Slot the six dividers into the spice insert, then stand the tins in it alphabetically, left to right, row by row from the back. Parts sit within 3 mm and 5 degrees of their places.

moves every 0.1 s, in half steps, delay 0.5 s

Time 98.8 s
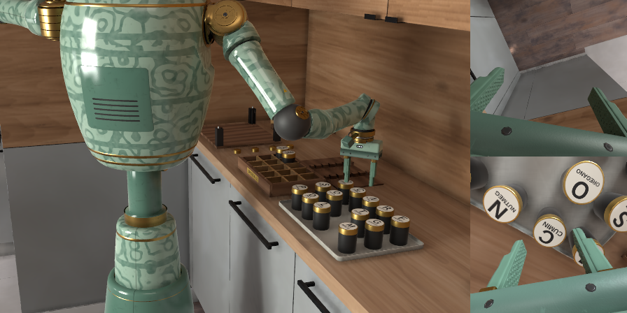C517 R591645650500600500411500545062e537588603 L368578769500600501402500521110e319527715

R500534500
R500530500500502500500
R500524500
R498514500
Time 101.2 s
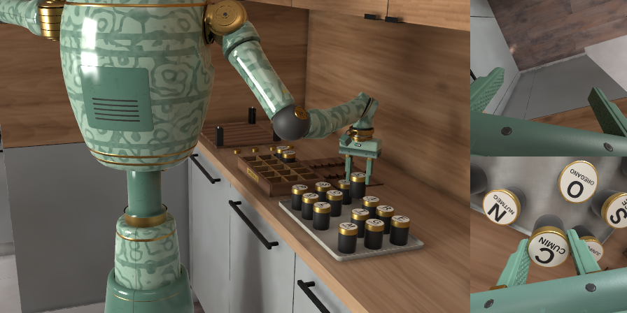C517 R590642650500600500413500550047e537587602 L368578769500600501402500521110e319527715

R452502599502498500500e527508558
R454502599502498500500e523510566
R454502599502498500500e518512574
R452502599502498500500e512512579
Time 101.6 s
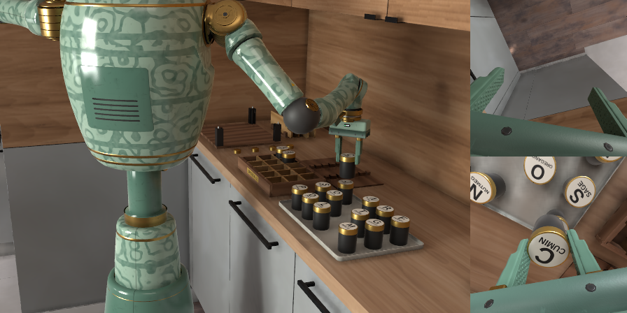C517 R583633665500600499413501549047e543584605 L368578769500600501402500521110e319527715

R452500601502498500500e503516585
R452500601502498500500e493518592
R452502599e485516593
R454502597502498500500e479514591
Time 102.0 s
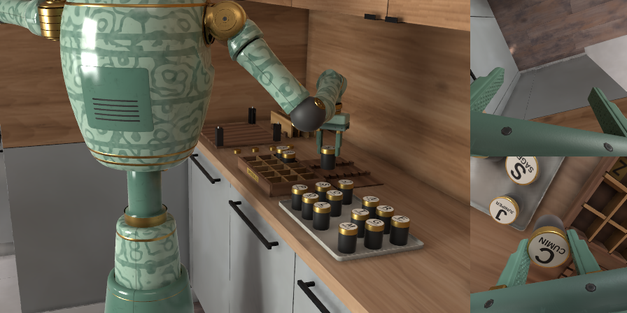C517 R572634686500600499412501548047e549586619 L368578769500600501402500521110e319527715

R464500579e478510575
R473500556
R486500527
R495498508
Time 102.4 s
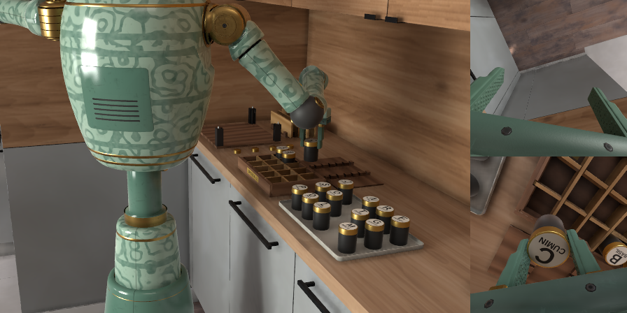C517 R561634708500600499411501546047e549589638 L368578769500600501402500521110e319527715

hold
hold
R500520500
R500540498
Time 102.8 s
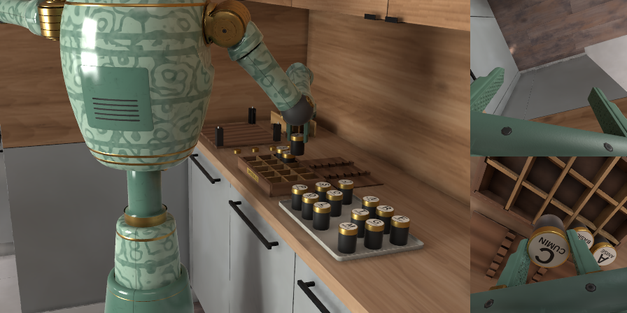C517 R552635725500600499411501546047e545591654 L368579770500600501402500521110e319527715

R498554498
R500560498
R500558498
R500550500
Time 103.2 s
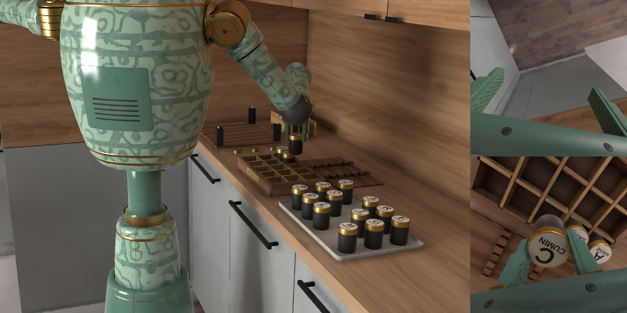C517 R552635726500600500411500545047e544591655 L368578769500600501402500521110e319527715

R500534500
R500518500
R500508498
hold
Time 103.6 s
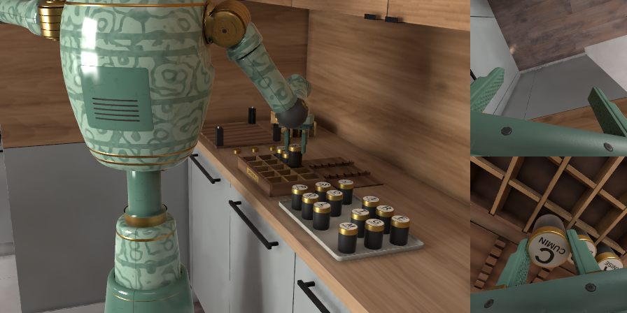C517 R552646726500600499411500546047e541594655 L368578769500600501402500521110e319527715

hold
R500500500500500500515
hold
hold
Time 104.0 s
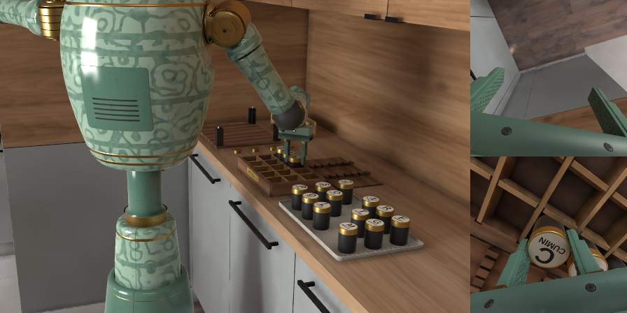C517 R552655726500600500411500546047e539595655 L368578769500600501402500521110e319527715

hold
R498488498
R498468500
R501448492
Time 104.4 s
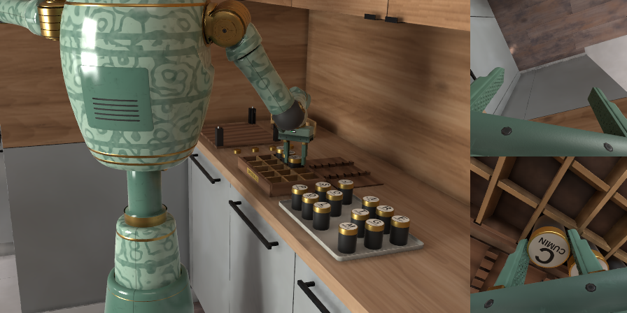C517 R552655726500600500411500546061e539595655 L368578769500600501402500521110e319527715

R502432476
R500434450498496502500e522492454
R500446424498492502500
R499462406500490500500
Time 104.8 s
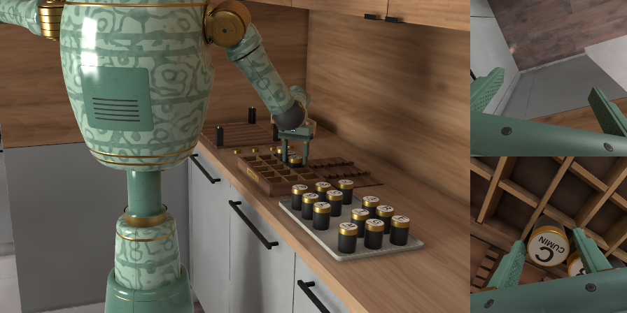C517 R552653726500600500411500546062e539595654 L368579769500600501402500521110e319527715

R500474398500488500500e522478399
R500484396498488502500e510476400
R498492396498488502500e496476401
R498498396498488502500e482480400
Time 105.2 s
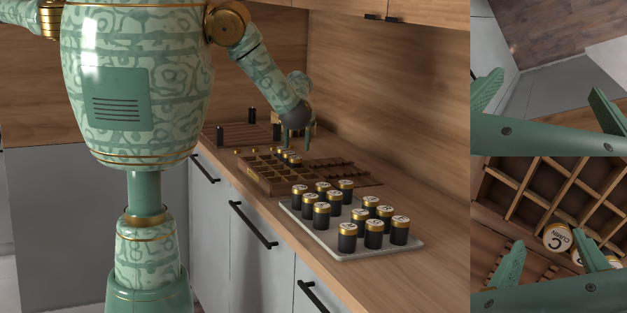C517 R552639718500600500410500544062e543593648 L368579770500600500402500521110e319527715

R498506396498488502500e466484403
R500512394498488500500e451488408
R500516394498488500500e437490411
R500520394498488500500e428488418
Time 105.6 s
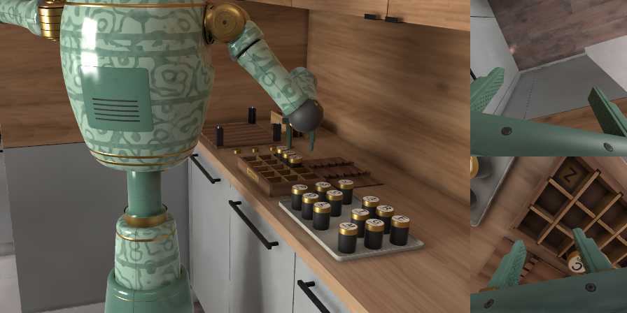C517 R553634696500600501407500536062e548589627 L368578769500600501402500521110e319527715

R500526396498488500500e424484426
R500530398498488500500e421484436
R500530400498490500500e422482446
R501528412498492500500e433482459
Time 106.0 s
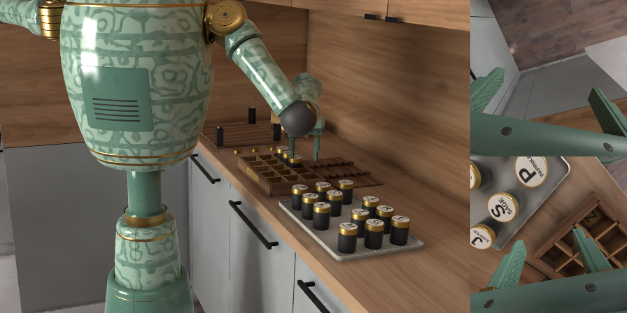C517 R553636673500600501404499527062e541585604 L368579769500600501402500521110e319527715

R499522436
R499516460
R501506482
hold
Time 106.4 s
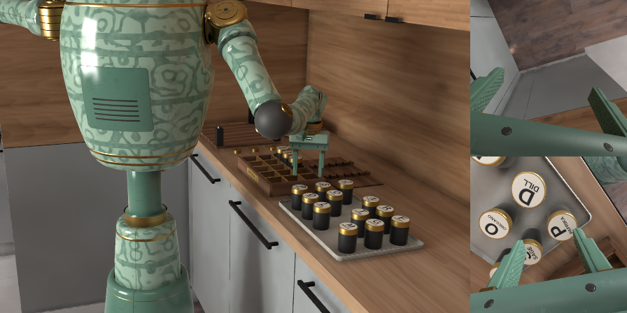C517 R554641650499600501402499518062e524582587 L368578769500600501402500521110e319527715

hold
hold
R500512502
R500526502
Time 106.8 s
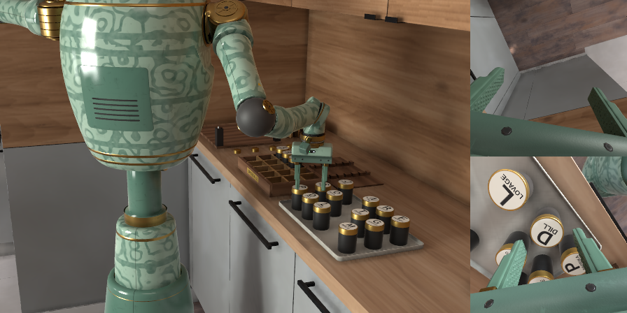C517 R554646638500600500401500516062e513579580 L368578769500600501402500521110e319527715

R502532500
R502534498
R500530500
R498524498
R498514500
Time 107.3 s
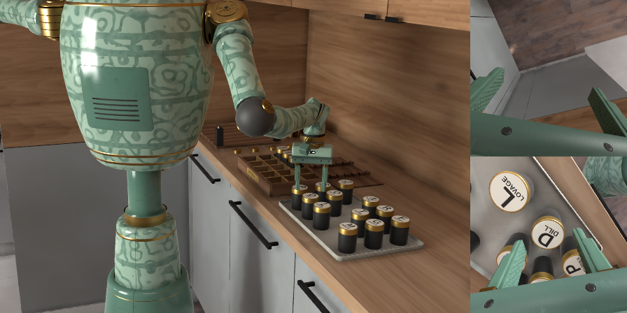C517 R554647638500600500401500516062e513580580 L368578769500600501402500521110e319527715

R500504500
hold
R500498500500502500480
hold
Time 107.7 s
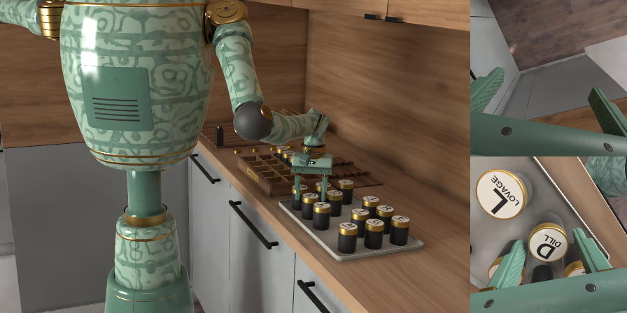C517 R555654638500600500401500516062e512583583 L368578769500600501402500521110e319527715

R500500500
hold
hold
hold
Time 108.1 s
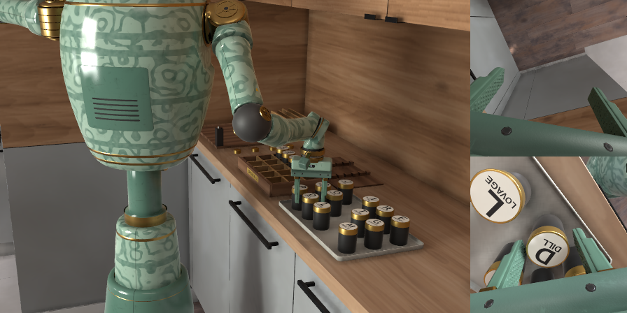C517 R554656638500600500401500516062e511583583 L368578769500600501402500521110e319527715

hold
hold
R500500500500500500493
hold
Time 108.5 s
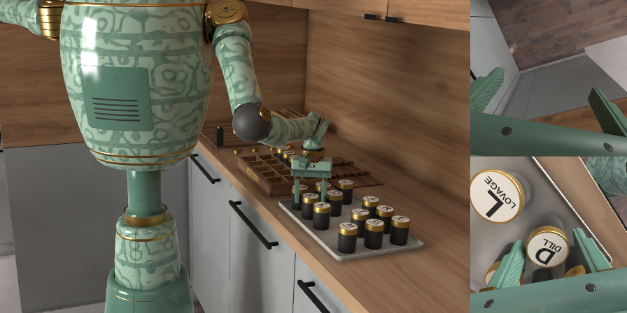C517 R554656638500600500401500517059e511583583 L368578769500600501402500521110e319527715

hold
R500480500500500500504e498498496
R500458500
R500438500
R500426502e520470479
R501426514500502500500e516490495
R502436530500504500500e527500508
R503456560500508500500e558506527
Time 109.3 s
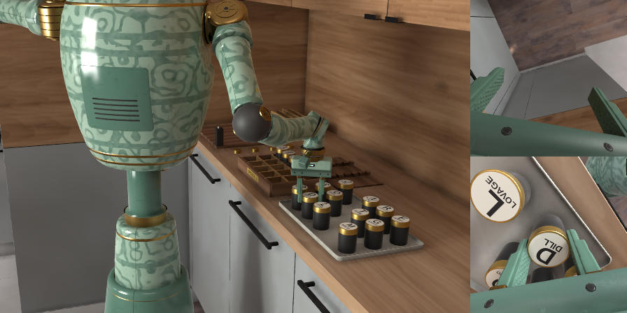C517 R554654638500600500401500517047e511583583 L368578769500600501402500521110e319527715

R505478587500512500500e581514547
R508494599500512500500e587518561
R506500601500512500500e591510567
R504500599502512500500
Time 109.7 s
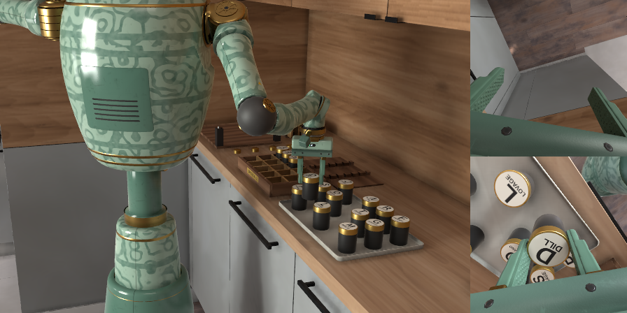C517 R554639639500600500402500518047e514579580 L368578769500600501402500521110e319527715

R504500599502514500500
R504502599502514500500
R506502601502512500500e545516592
R506502601502512500500e531520595
